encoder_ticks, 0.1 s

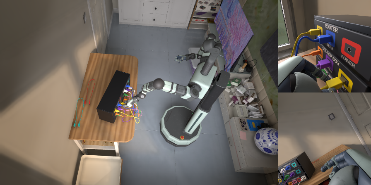R joints 145 72 -42 127 -66 -25 -33, 340 -244 212, 12 99 -10, 99 -11 11, 21, tips 13 16 104, 13 63 105, 5 37 62, -8 34 56. L joints 114 22 10 92 48 32 94, 588 441 115, 74 8 -66, 11 -99 0, 4, tips 12 -28 104, 13 -51 105, 6 -37 53, -9 -36 47. Torso joints 713. Base. Camera 113 1187 1658, 22 -50 -83, -88 -48 5
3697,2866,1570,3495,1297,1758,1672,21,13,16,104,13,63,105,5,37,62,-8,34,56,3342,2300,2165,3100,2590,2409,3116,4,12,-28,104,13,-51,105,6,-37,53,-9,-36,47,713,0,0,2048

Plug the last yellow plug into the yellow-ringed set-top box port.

3697,2867,1573,3494,1300,1759,1674,21,13,16,104,12,63,105,5,37,61,-8,34,55,3335,2294,2170,3077,2585,2396,3106,0,15,-39,100,15,-38,101,6,-37,53,-9,-36,47,713,0,0,2048
